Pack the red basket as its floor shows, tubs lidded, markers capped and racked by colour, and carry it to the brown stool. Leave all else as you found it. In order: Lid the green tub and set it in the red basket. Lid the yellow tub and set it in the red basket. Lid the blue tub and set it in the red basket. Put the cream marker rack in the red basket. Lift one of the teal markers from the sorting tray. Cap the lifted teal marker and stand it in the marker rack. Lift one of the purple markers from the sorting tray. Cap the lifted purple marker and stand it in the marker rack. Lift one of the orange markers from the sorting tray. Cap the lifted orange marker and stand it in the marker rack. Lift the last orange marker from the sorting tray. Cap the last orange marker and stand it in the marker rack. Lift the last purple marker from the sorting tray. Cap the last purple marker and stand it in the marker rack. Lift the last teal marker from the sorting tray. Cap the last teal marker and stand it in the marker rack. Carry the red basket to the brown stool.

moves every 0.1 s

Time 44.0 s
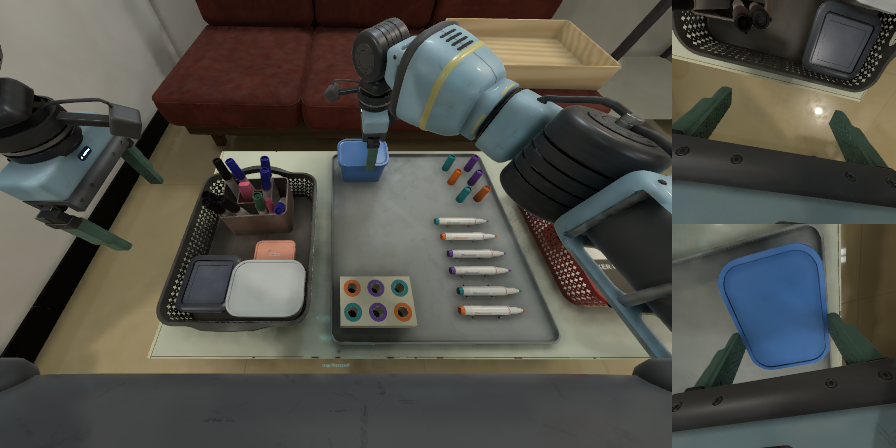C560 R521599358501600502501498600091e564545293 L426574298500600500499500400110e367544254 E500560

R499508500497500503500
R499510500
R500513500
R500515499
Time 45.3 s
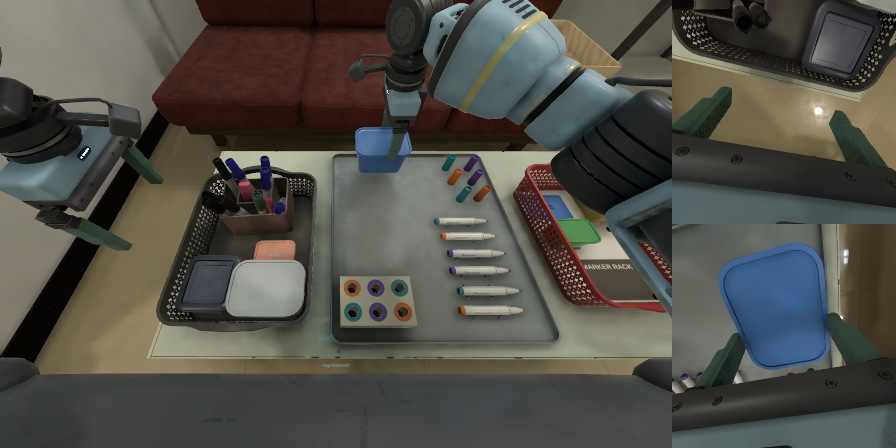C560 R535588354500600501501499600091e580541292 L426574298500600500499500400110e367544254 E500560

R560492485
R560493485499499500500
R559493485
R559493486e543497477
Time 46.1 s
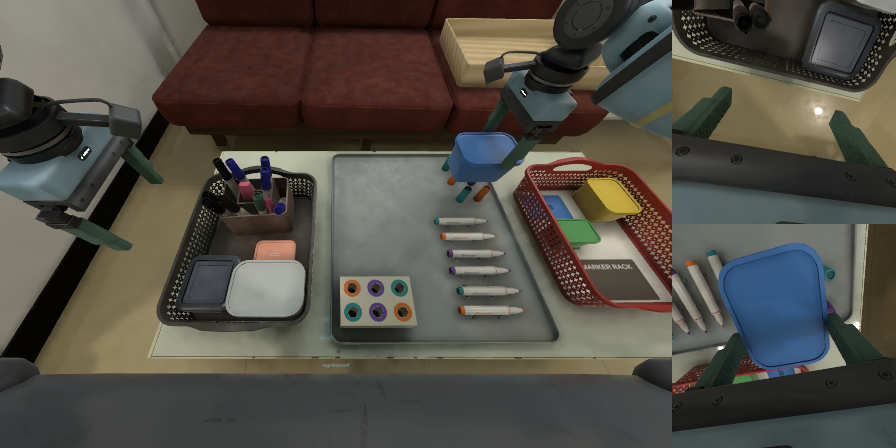C560 R587581341500600501500499600091e619541272 L426574298500600500499500400110e367544254 E500560

R558493486e527494474
R558493486500500501500e524495474
R558493486e520496477
R556493486e517494479
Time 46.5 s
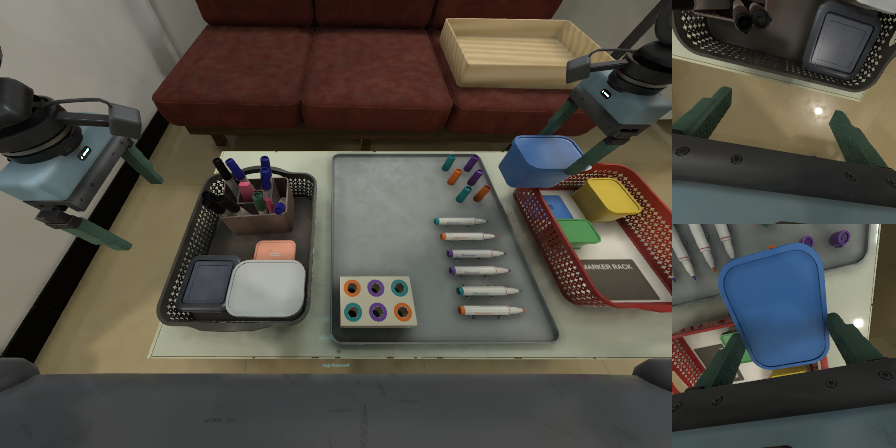C560 R613578335499600501500499600091e630538260 L426574298500600500499500400110e367544254 E500560

R549495488
R542497490
R532502492499499499500
R521505494
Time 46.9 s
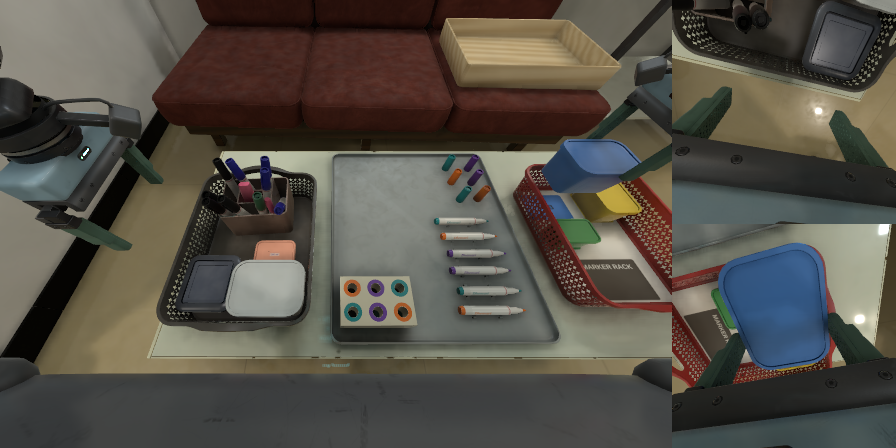C560 R632577330499600501499499600091e634537254 L426574298500600500499500400110e367544254 E500560

R510504498500500500500
hold
R500499500
hold
hold
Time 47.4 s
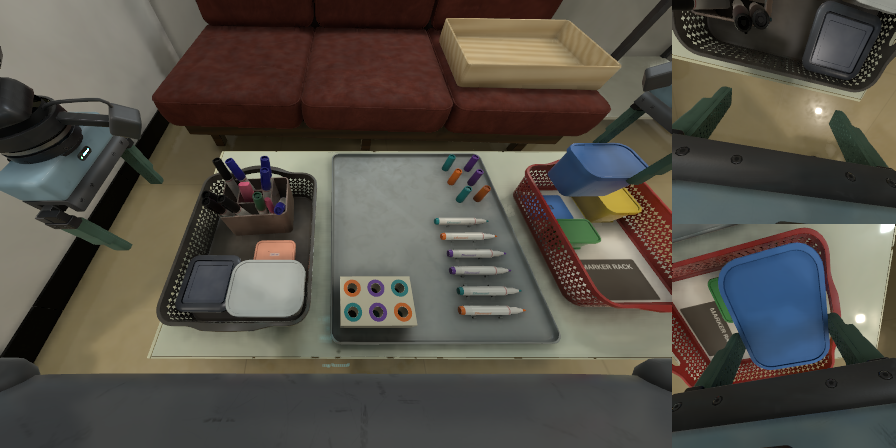C560 R634578329499600501499499600091e635537253 L426574298500600500499500400110e367544254 E500560

R500511501
R499522501
R499530501
R499532500
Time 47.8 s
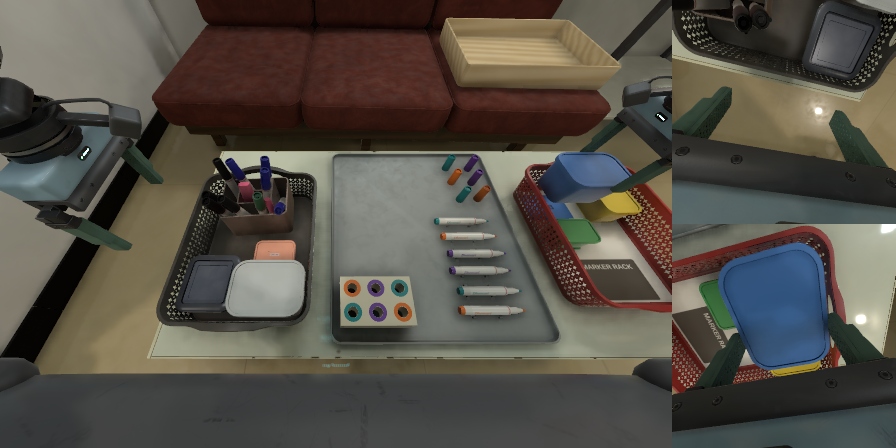C560 R634586329499600500499500600091e635540253 L426574298500600500499500400110e367544254 E500560

R499531500
R500527500
R500521500
R500516500e500501499
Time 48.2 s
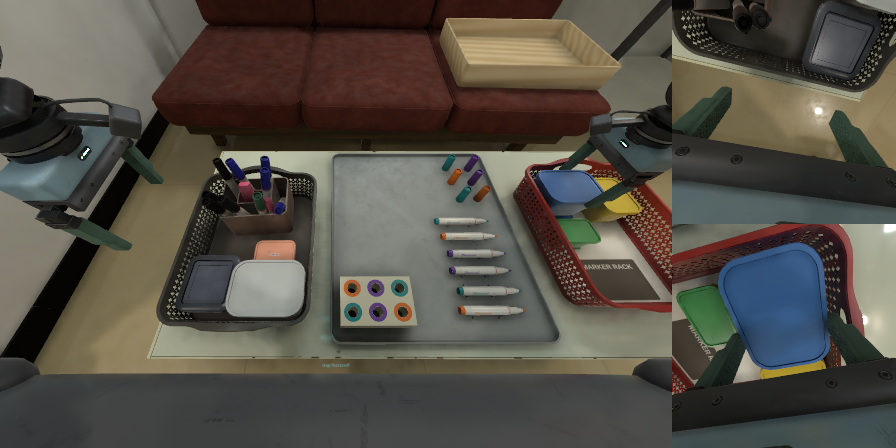C560 R634598329499600500499500600091e635544252 L426574298500600500499500400110e367544254 E500560

R500509500
R500504500
R500505500
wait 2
R500501500500500500500
hold
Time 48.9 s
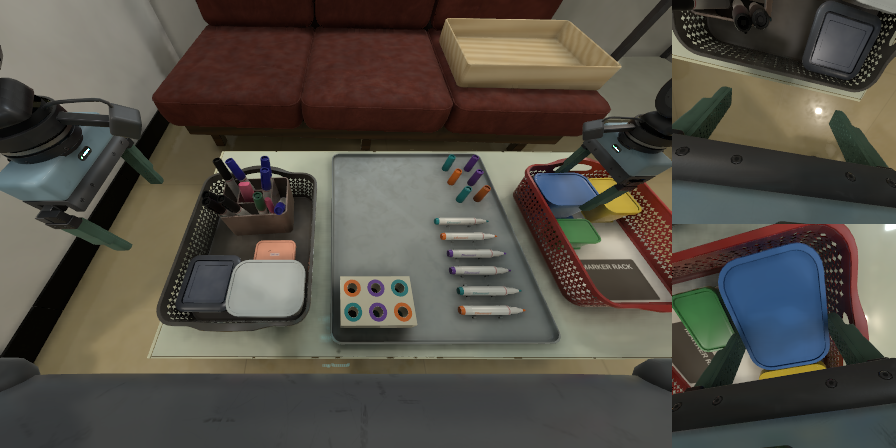C560 R634600329500600500499500600091e635544252 L426574298500600500499500400110e367544254 E500560

hold
hold
R500500500
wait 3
R500500500500500500510
R500500500500500500507
hold
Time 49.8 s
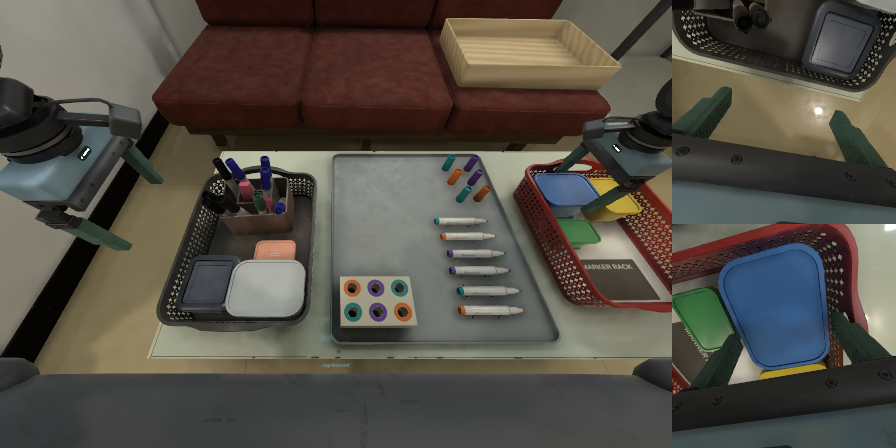C560 R634600329500600500499500600100e635544252 L426574298500600500499500400110e367544254 E500560

hold
R499498500
R495488498500500501500
R489478494
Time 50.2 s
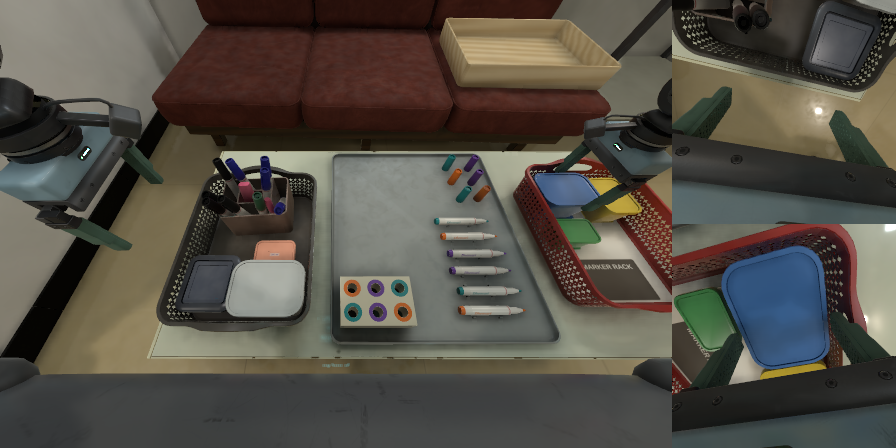C560 R633598329499600500499500600098e635543252 L426574298500600500499500400110e367544254 E500560

R473474488
R458477483
R451483479
R449489477
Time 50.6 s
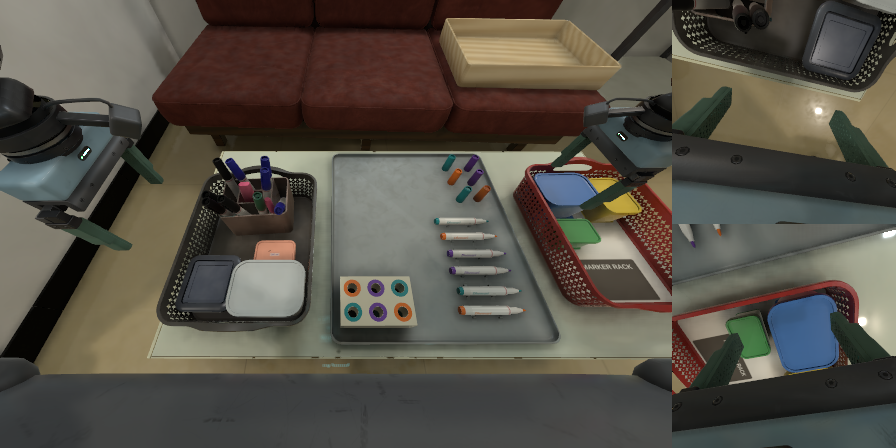C560 R620589324499600501499499600098e637541248 L426574298500600500499500400110e367544254 E500560

R447492477e501496499
R446491477500501500500
R446491477
R446491478
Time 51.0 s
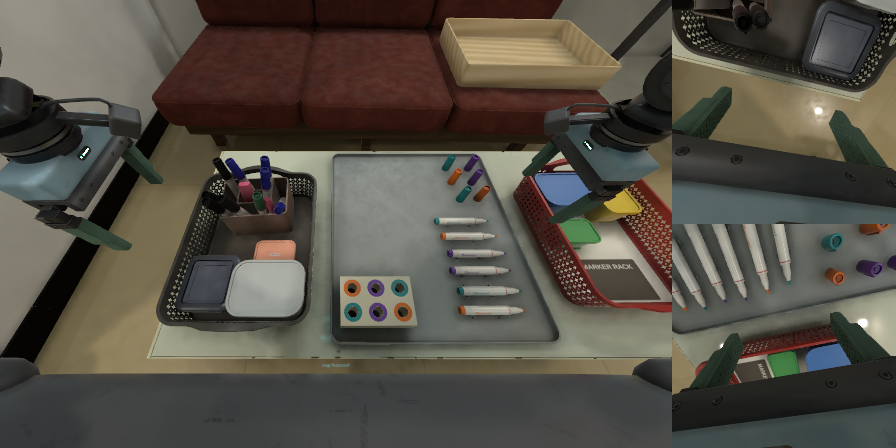C560 R593584313500600501500499600098e637540249 L426574298500600500499500400110e367544254 E500560

R447491478
R447491478
R447491478e483499525
R447491478500500500500e478497529
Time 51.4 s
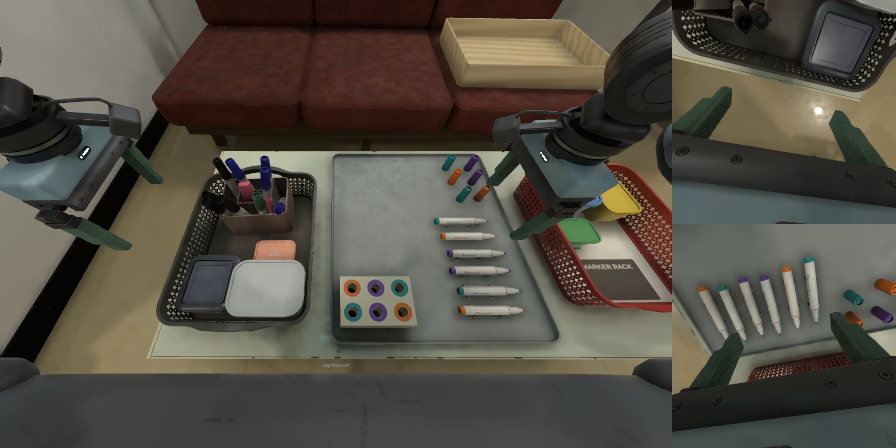C560 R570580303499600501500499600098e631541258 L426574298500600500499500400110e367544254 E500560

R447491478e475498531
R448492478e471492532
R453492480e471487529
R458492482500501500500e472488526
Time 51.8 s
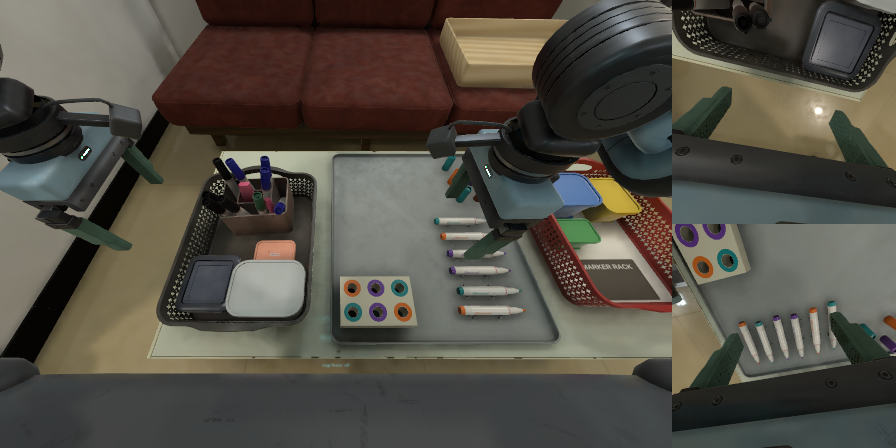C560 R547576294500600501500499600098e619538272 L426574298500600500499500400110e367544254 E500560

R465494485
R474496489
R486498495
R496499499
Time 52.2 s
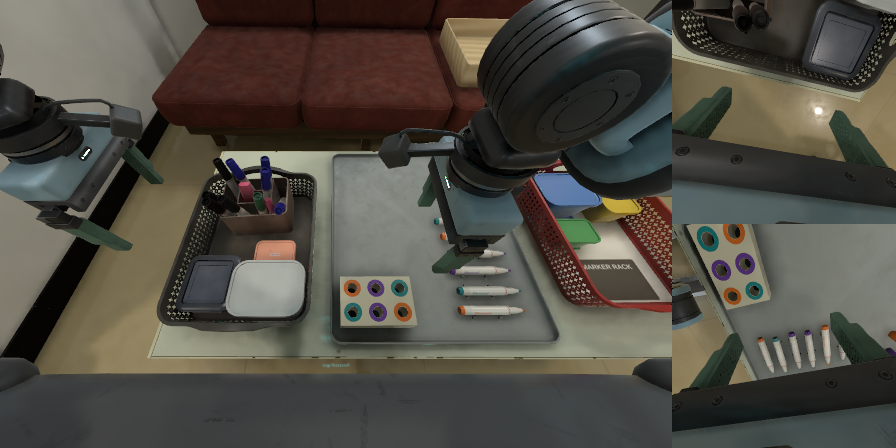C560 R535574289500600501501499600098e610536279 L426574298500600500499500400110e367544254 E500560

hold
hold
hold
B500496500
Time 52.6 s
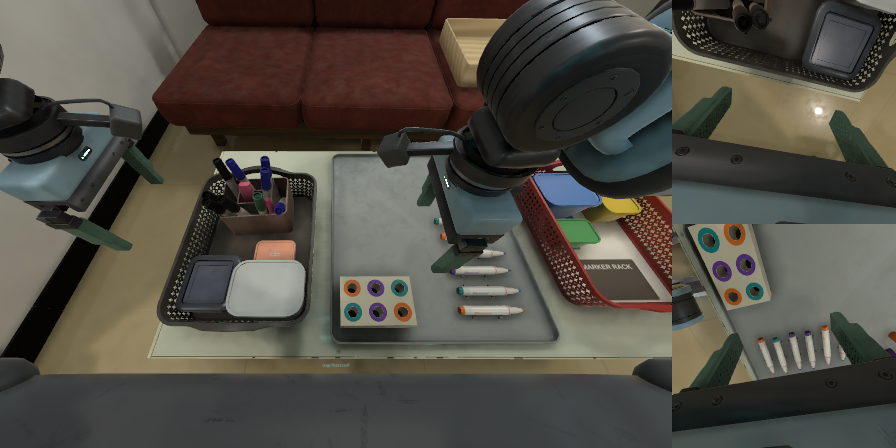C560 R535574289500600501501499600098e610536279 L426574298500600500499500400110e367544254 E500560

B499491500
B499485500
B498479500
B498475500
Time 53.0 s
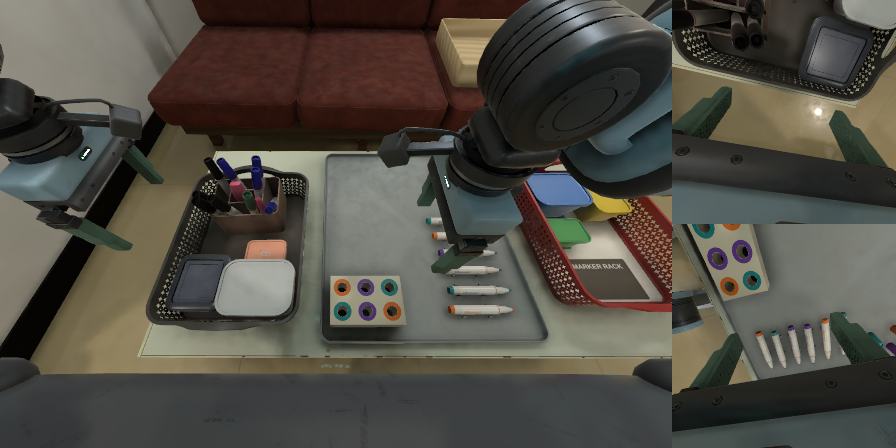C560 R535574289500600501501499600098e612536279 L426574298500600500499500400110e368544254 E500560

B497471500
B497468501
B497466501
B497465500
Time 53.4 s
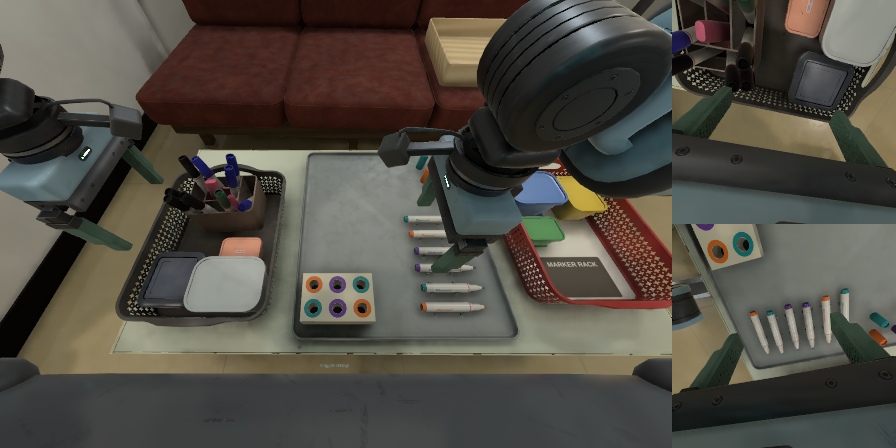C560 R535574289500600501501499600098e612536279 L426574298500600500499500400110e368544254 E500560

B497465500
B497467500
B498469500
B498472500
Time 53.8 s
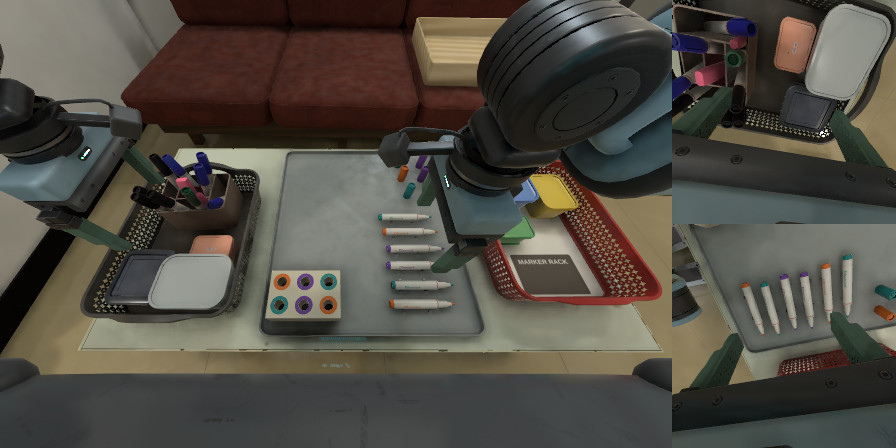C560 R535574289500600501501499600098e610536279 L426574298500600500499500400110e367544254 E500560

B498476501
B498481501
B499487500
B499493500
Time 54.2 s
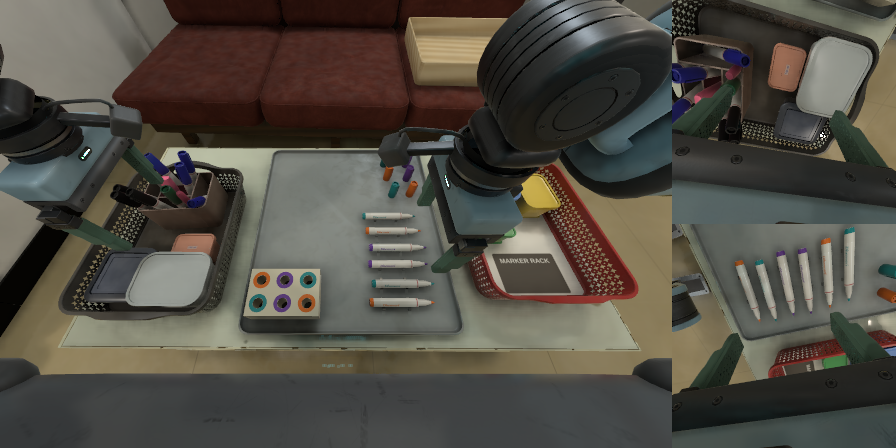C560 R535574289500600501501499600098e610536279 L426574298499600500499500400110e366544254 E500560

hold
hold
hold
hold
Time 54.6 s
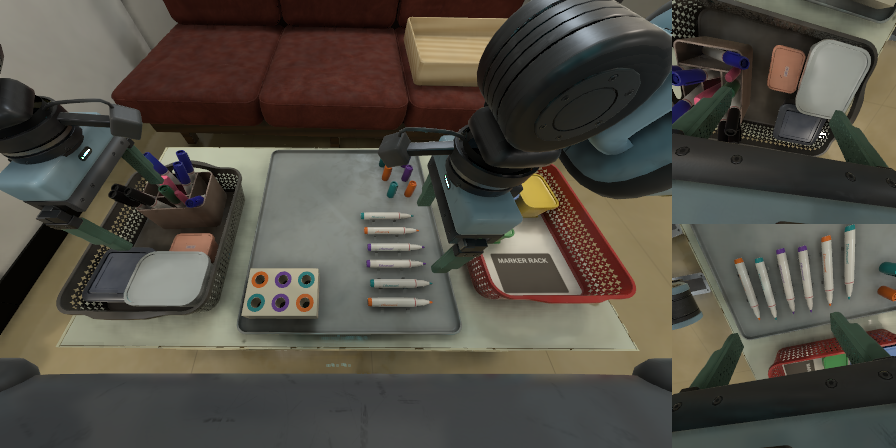C560 R535574289500600500501500600098e610536279 L426574298500600500499500400110e367544254 E500560

hold
R488505497
R474511494
R462516492
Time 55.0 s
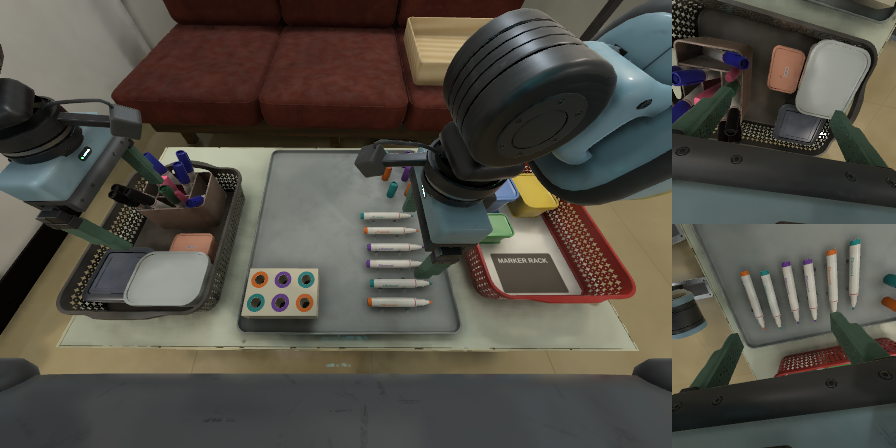C560 R528577287500600500501500600098e605537282 L426574298500600500499500400110e367544254 E500560

R455520490
R451521489
R450521489e451510515
R451521489e450510511
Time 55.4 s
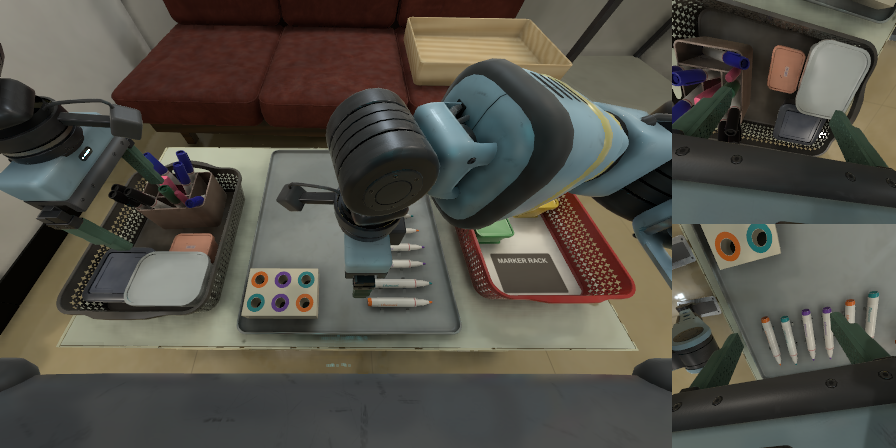C560 R509586283500600500501500600098e584542290 L426574298500600500499500400110e367544254 E500560

R451521489e451510508
R452520489
R455519490
R460517492
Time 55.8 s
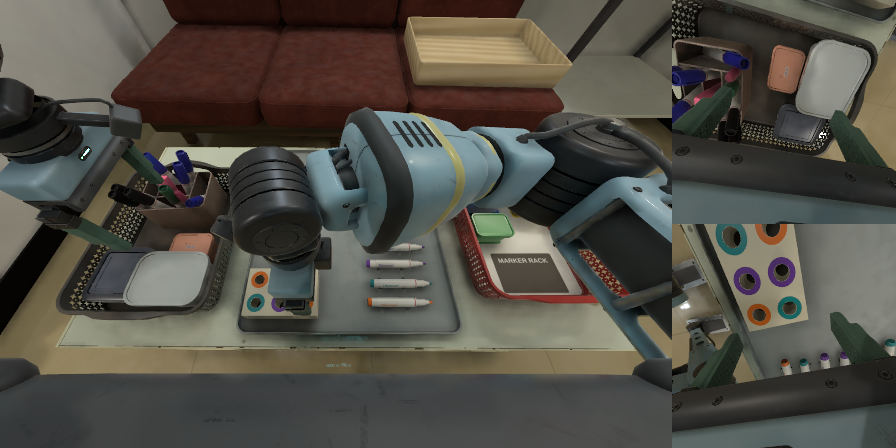C560 R486596278501600500501500600098e563547293 L426574298500600500499500400110e367544254 E500560

R467514493
R474510494
R481508496
R490505498
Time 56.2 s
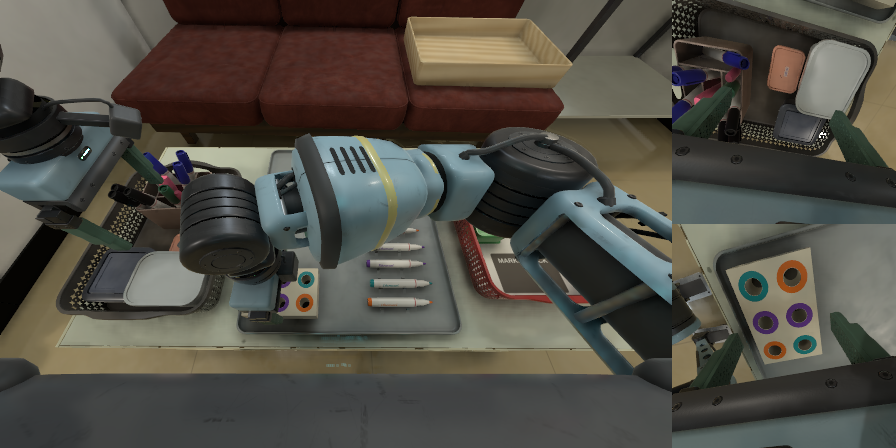C560 R475600276500600500501500600098e551550291 L426574298500600500499500400110e367544254 E500560

hold
hold
hold
R500510500
R499520499
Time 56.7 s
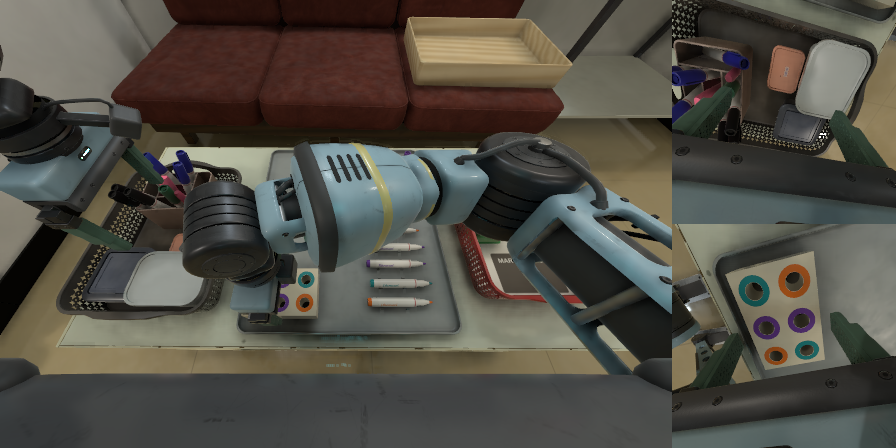C560 R475603276500600500501500600098e550551291 L426574298500600500499500400110e367544254 E500560

R500521500
R500516500e501505499
R500510500
R500505500500500500476
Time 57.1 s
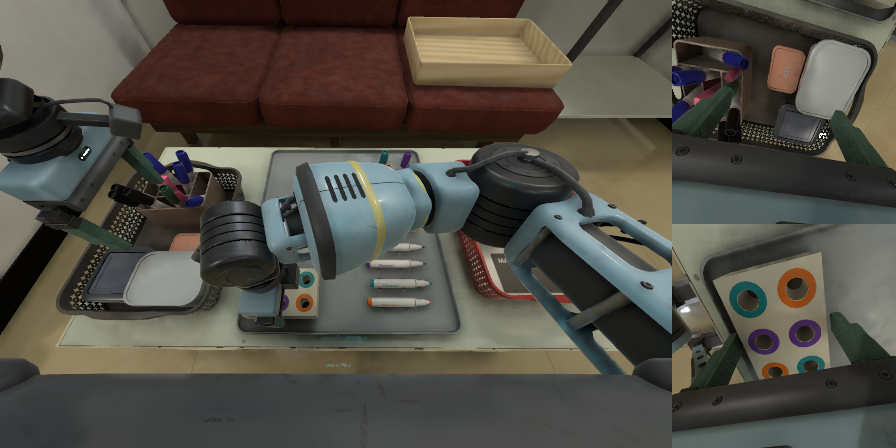C560 R475609276500600500501500600098e550554290 L426574298500600500499500400110e367544254 E500560

hold
hold
hold
R500497500
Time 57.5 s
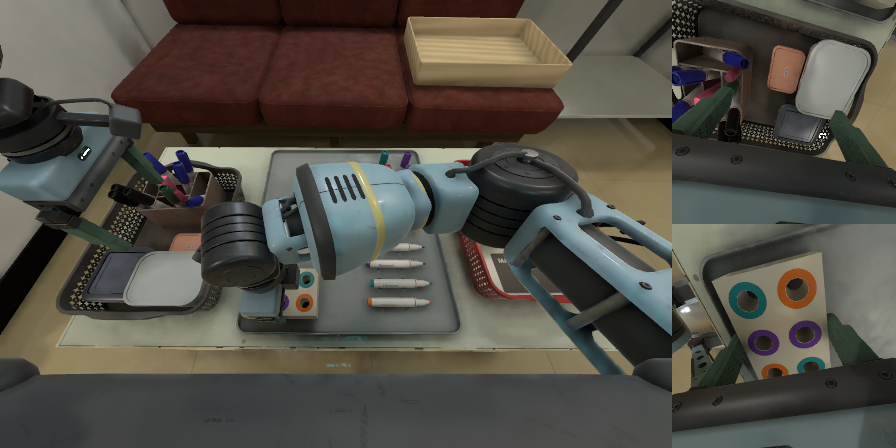C560 R475610276500600500501500600086e550554290 L426574298500600500499500400110e367544254 E500560

R502485500
R507472501
R522465502
R537466504
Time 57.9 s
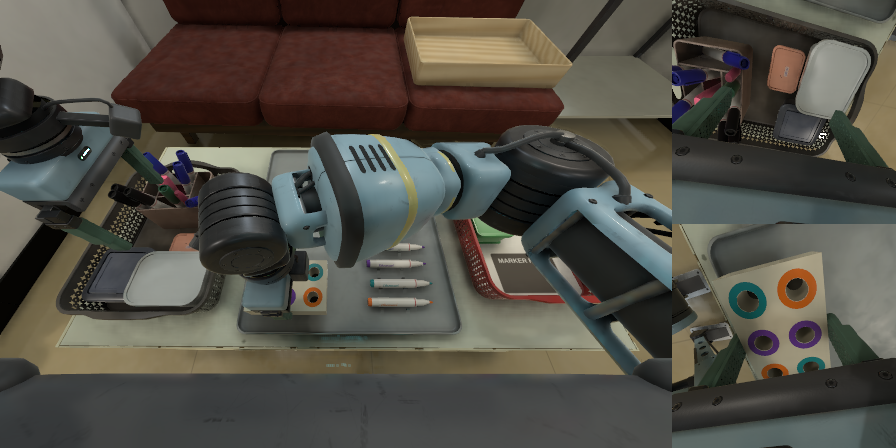C560 R482597276500600500501500600086e555550292 L426574298500600500499500400110e367544254 E500560

R549476505500499500500e548486504
R557488506e557491499
R560494506e562495494
R560495505
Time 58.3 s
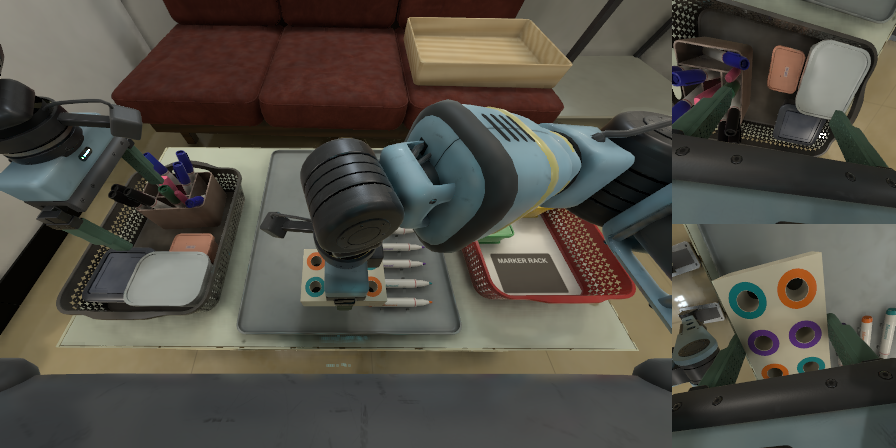C560 R506592279499600500500500600086e579546291 L426574298500600500499500400110e367544254 E500560

R559495506
R559495506499500499500
R559495507
R559496508
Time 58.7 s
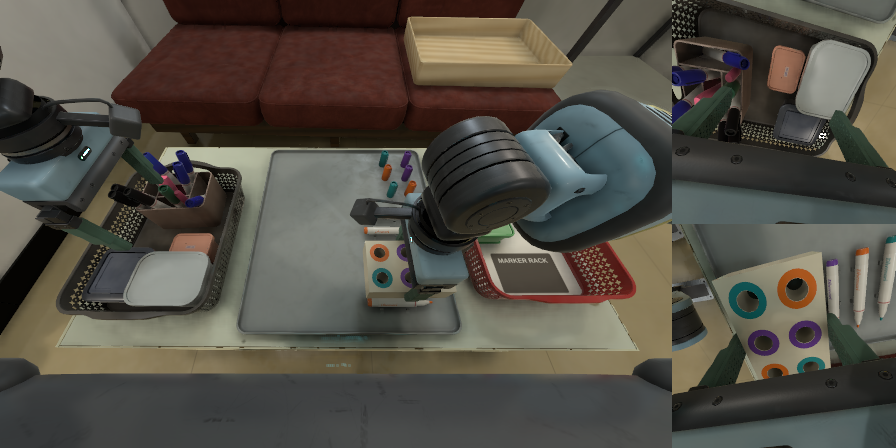C560 R532590282500600500500500600086e606544281 L426574298500600500499500400110e367544254 E500560

R559496509e556491460
R558495509e552490456
R558495508e545490453
R558495506499499500500e540491450
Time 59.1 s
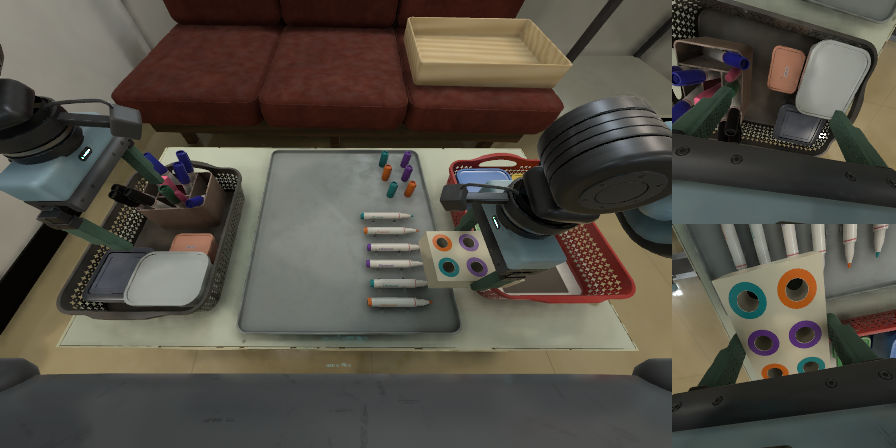C560 R559588285500600500500500600086e628541262 L426574298500600500499500400110e367544254 E500560

R558495503e536491447
R558495502e530491447
R557495502
R555495503
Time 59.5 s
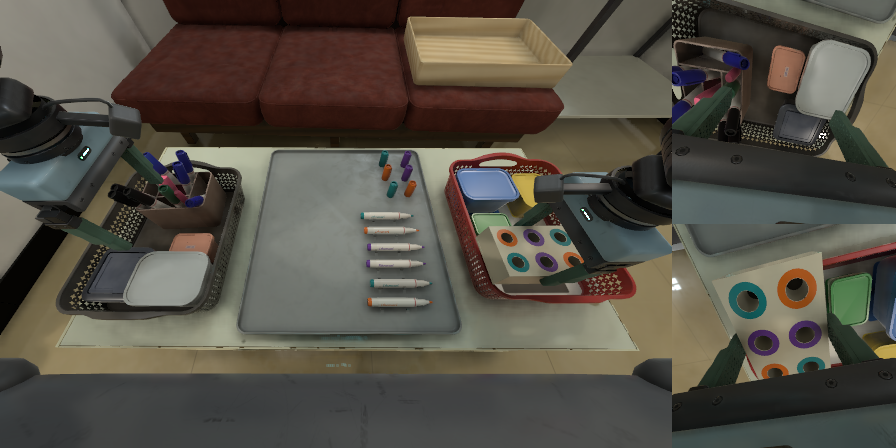C560 R584586286499600500499500600086e642536238 L426574298500600500499500400110e367544254 E500560

R549497503
R541499503
R530502503
R520505503
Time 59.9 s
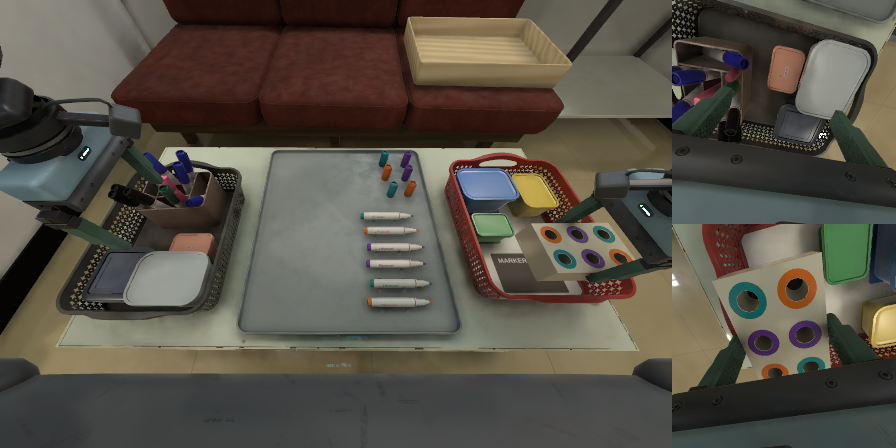C560 R601586287500600500499500600086e645535225 L426574298500600500499500400110e367544254 E500560

R511504501
hold
hold
hold
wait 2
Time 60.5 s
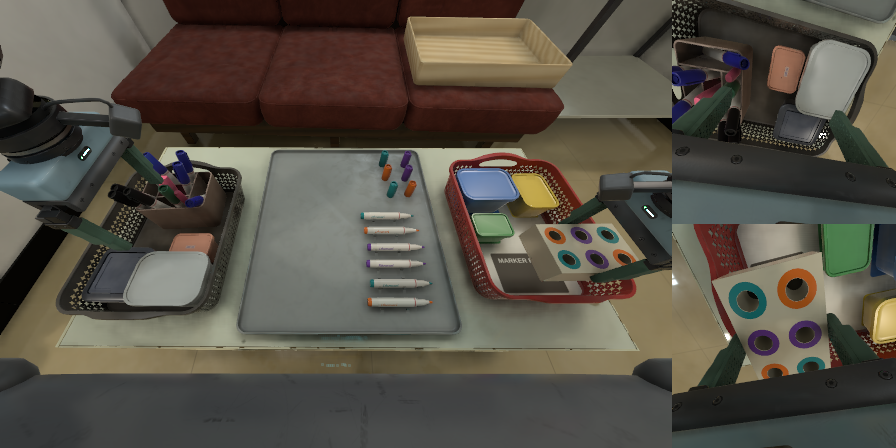C560 R602587287500600500499500600086e646535224 L426574298500600500499500400110e367544254 E500560

R499499501
hold
R499500500
hold
hold
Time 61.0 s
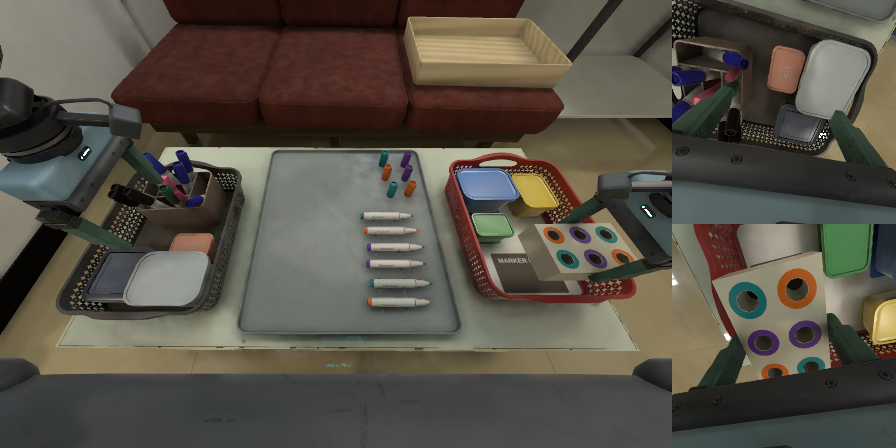C560 R602587287500600500499500600086e646535224 L426574298500600500499500400110e367544254 E500560

R500510501500499500500
R500522503
R500529503
R500532501
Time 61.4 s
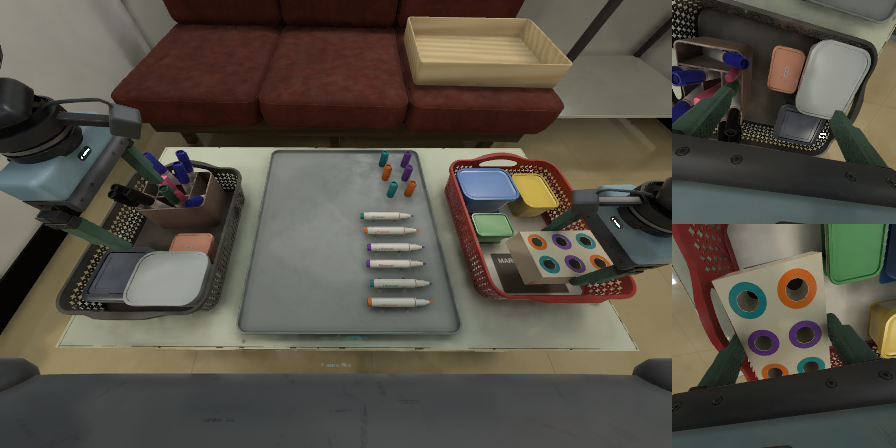C560 R602595288500600500499500600086e645536225 L426574298500600500499500400110e367544254 E500560

R500530500
R499527499
R499521500
R500515500
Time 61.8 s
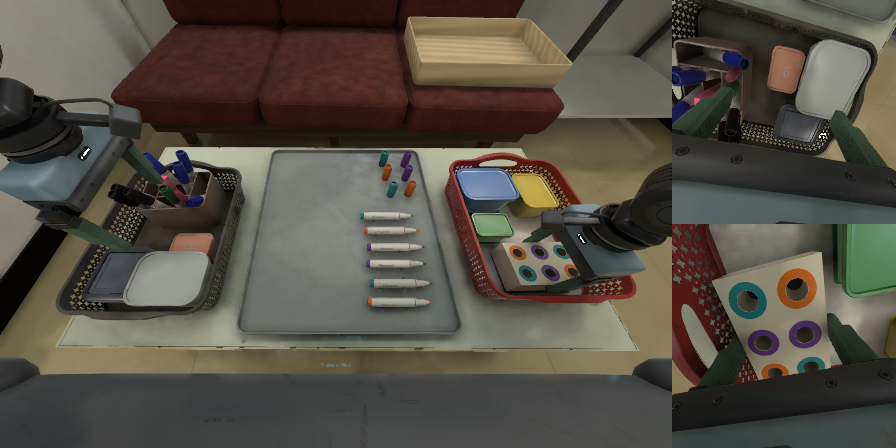C560 R602608288500600500499500600086e645539226 L426574298500600500499500400110e367544254 E500560

R500509500
R500504500
hold
hold
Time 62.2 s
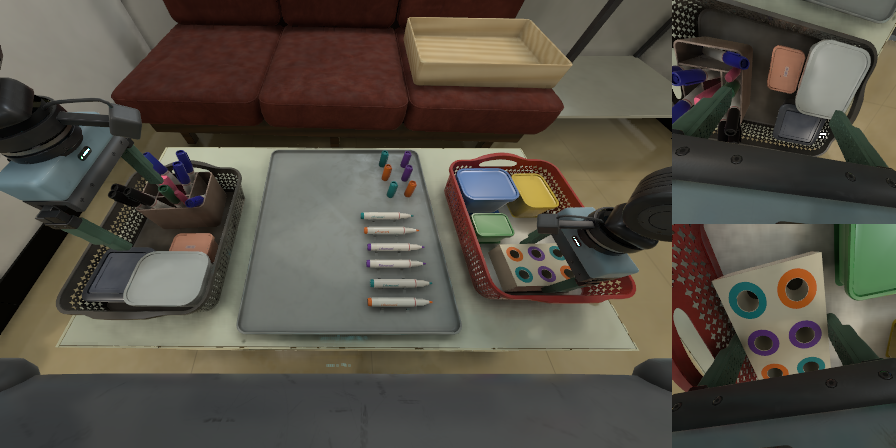C560 R602609289500600501499499600086e645539226 L426574298500600500499500400110e367544254 E500560

Le499496499
Le498489498
Le498485498
Le498485498
